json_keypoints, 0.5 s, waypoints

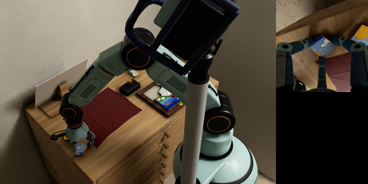R 373 352 18, -1 -1 -100, 66 -75 0, 51, tips 0 -32 146, 29 16 146, -31 18 147. Base. Camera -316 697 1027, 52 -51 -69, -70 -71 0
{"arm": {"points": [373.9, 353.1, 138.0, 349.7, 379.2, 18.0, 396.5, 325.7, 18.0], "thumb": [0.0, -32.2, 146.4], "index": [29.1, 16.2, 146.3], "middle": [-30.5, 17.5, 146.5]}, "base": [0.0, 0.0, 0.000]}

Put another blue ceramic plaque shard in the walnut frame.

{"arm": {"points": [375.5, 317.0, 172.2, 359.3, 339.9, 52.2, 389.9, 293.0, 52.2], "thumb": [0.0, -27.1, 144.9], "index": [21.4, 12.6, 143.9], "middle": [-22.4, 12.9, 144.0]}, "base": [0.0, -0.2, 0.000]}
